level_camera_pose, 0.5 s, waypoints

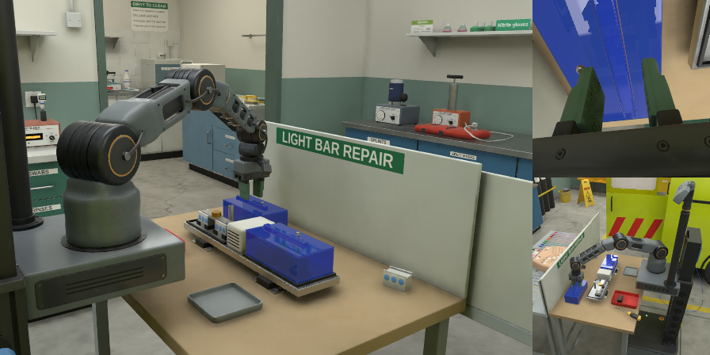R -38 410 1495, 0 100 0, -80 0 -60, 37. Base. Camera 513, 0 23 97, 100 -2 0
R491603624500600500420500440037 B500500500

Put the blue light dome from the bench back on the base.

R491608624500600500419500441011
